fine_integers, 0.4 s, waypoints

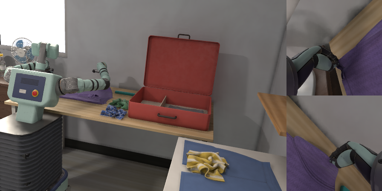R 754 -235 71, 0 0 -100, 100 -1 0, 0, tips 13 38 102, 18 45 105, 3 44 104. L 693 284 43, 0 0 -100, -99 -17 0, 0, tips 16 -41 102, 20 -49 106, 4 -41 102. Base. Camera -1454 -1120 748, 93 21 -31, 25 -97 8
75366,-23549,7126,22245,22132,-18,0,1253,3774,10225,1803,4544,10504,305,4388,10425,69312,28355,4282,-24020,20204,4,0,1610,-4105,10171,1958,-4932,10575,387,-4143,10222,0,0,0

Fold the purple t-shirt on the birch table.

72032,-23594,9264,22267,22160,-64,0,1636,5904,9086,1620,2820,9659,375,3664,10008,67974,28361,5235,-24031,20221,18,0,1668,-5988,9117,1600,-2826,9571,436,-3901,10088,1,-5,1
